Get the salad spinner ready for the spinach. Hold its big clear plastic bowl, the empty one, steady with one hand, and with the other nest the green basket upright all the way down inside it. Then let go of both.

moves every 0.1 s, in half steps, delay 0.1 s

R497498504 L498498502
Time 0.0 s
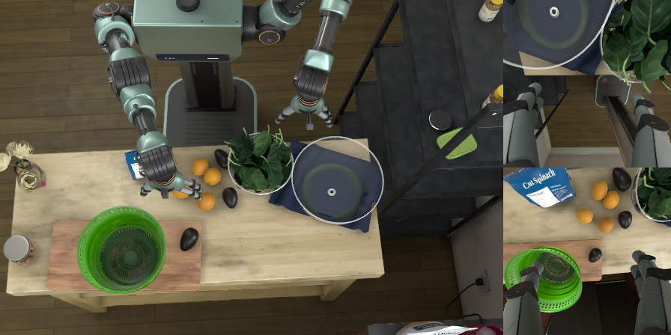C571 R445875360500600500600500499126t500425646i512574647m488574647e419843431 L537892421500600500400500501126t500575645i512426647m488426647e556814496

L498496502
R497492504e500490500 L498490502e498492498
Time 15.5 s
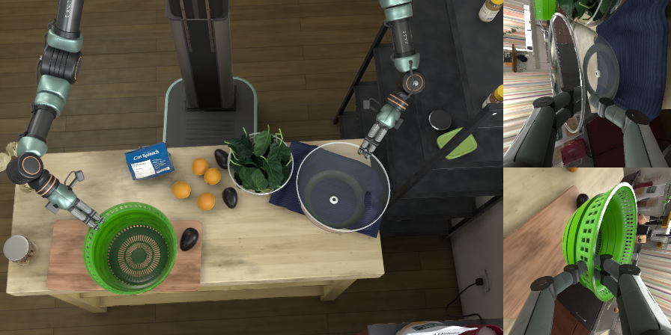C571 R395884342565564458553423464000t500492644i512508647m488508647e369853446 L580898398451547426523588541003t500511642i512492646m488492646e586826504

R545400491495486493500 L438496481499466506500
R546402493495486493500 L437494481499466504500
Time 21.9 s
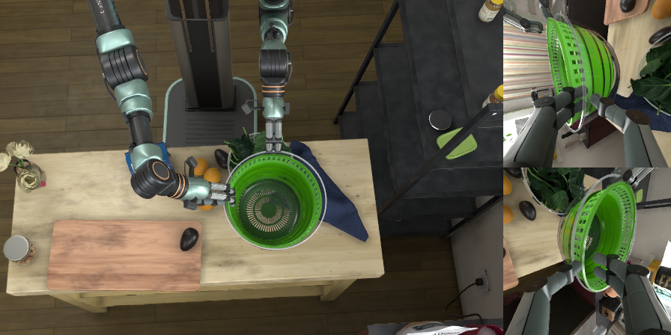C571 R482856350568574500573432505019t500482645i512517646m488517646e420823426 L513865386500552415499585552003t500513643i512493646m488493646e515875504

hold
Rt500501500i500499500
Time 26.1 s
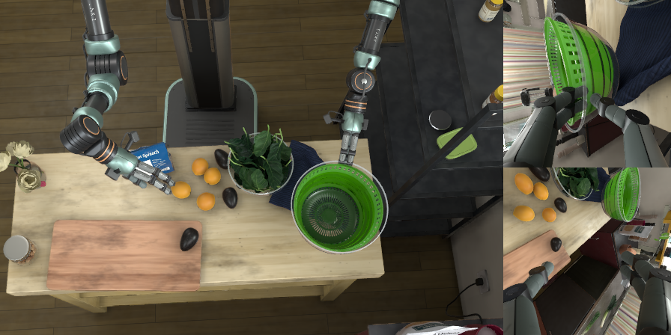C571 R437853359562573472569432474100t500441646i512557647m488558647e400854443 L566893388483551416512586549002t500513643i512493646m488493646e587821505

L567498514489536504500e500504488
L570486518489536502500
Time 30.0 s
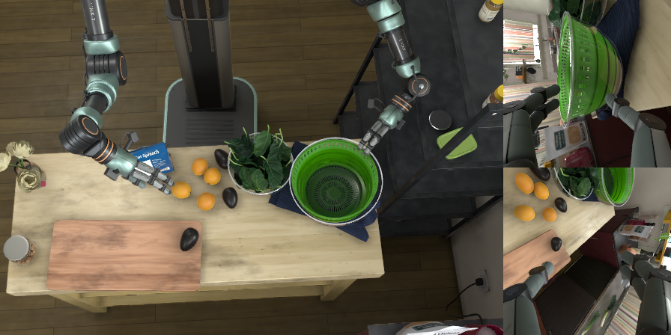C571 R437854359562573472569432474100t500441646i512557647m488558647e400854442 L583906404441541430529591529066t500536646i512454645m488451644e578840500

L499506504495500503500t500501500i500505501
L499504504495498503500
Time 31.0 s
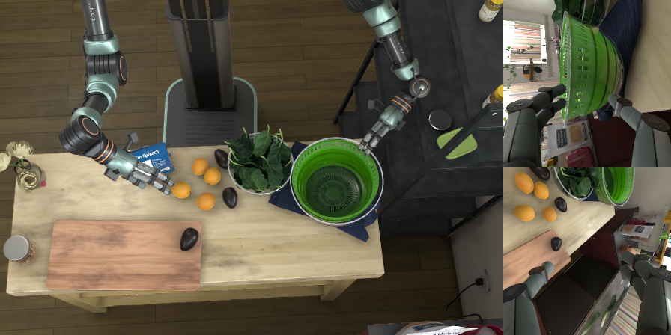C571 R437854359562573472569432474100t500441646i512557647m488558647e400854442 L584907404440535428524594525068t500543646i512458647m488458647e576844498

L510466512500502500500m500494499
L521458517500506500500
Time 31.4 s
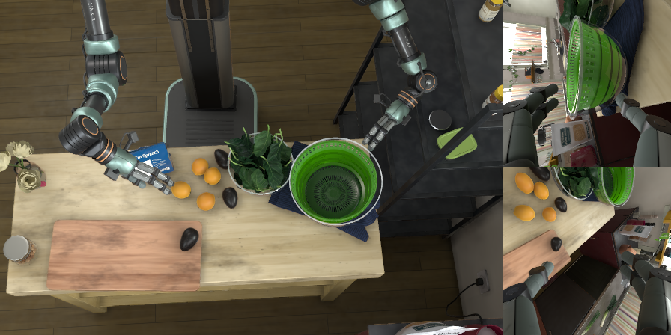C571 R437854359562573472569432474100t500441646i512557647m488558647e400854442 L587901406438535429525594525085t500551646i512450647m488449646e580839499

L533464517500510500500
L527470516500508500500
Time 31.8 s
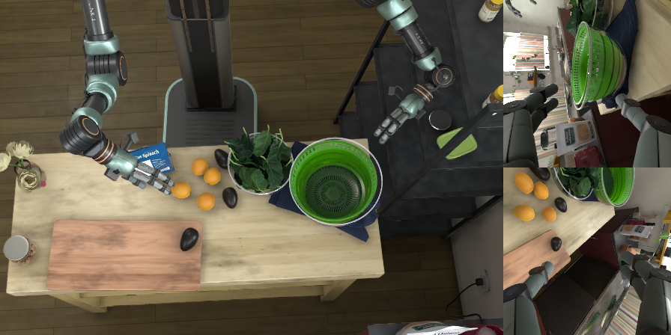C571 R437854359562573472569432474100t500441646i512557647m488558647e400854442 L595894409433535434527594523085t500552646i512450647m488449646e582835496

L501492506
L497496504
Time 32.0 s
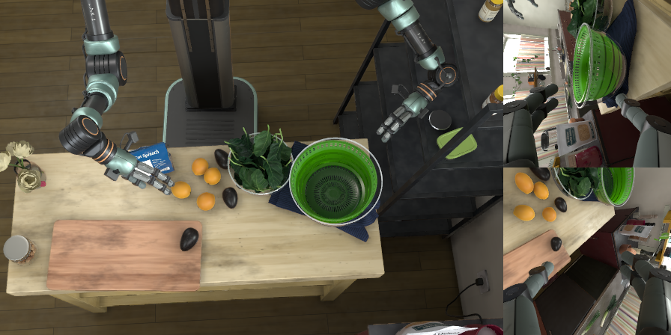C571 R437854359562573472569432474100t500441646i512557647m488558647e400854442 L596893409433535435527594523085t500552646i512450647m488449646e582835494

hold
hold
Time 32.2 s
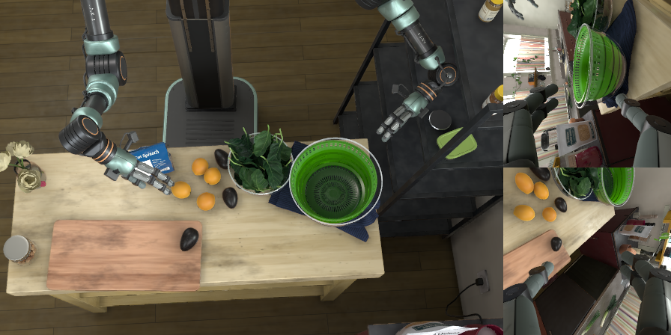C571 R437854359562573472569432474100t500441646i512557647m488558647e400854442 L596893410432535435527594523085t500552646i512450647m488449646e582835494

hold
hold
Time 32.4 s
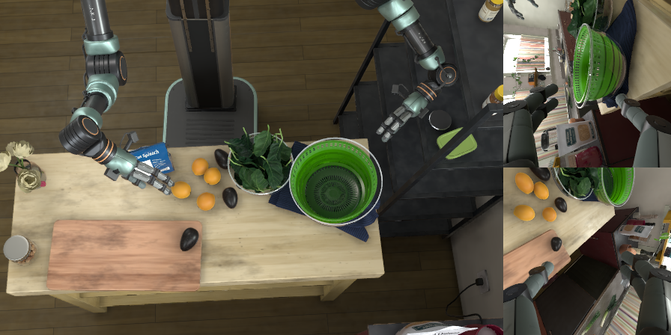C571 R437854359562573472569432474100t500441646i512557647m488558647e400854442 L596893410432535435527594523085t500552646i512450647m488449646e582835494

hold
hold
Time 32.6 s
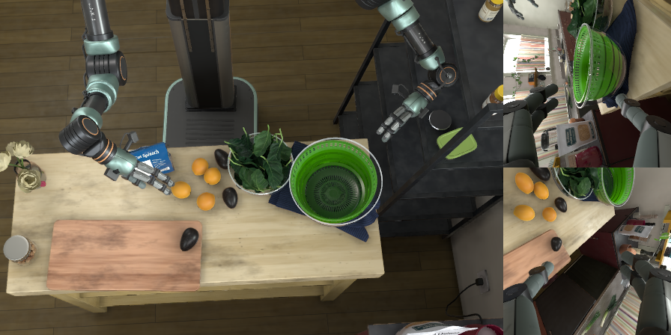C571 R437854359562573472569432474100t500441646i512557647m488558647e400854442 L596893410433535435527594523085t500552646i512450647m488449646e582835494

hold
hold
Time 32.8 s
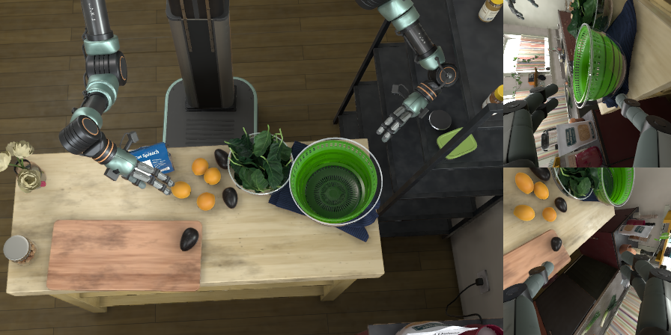C571 R437854359562573472569432474100t500441646i512557647m488558647e400854442 L596893410433535435527594523085t500552646i512450647m488449646e582835494

done
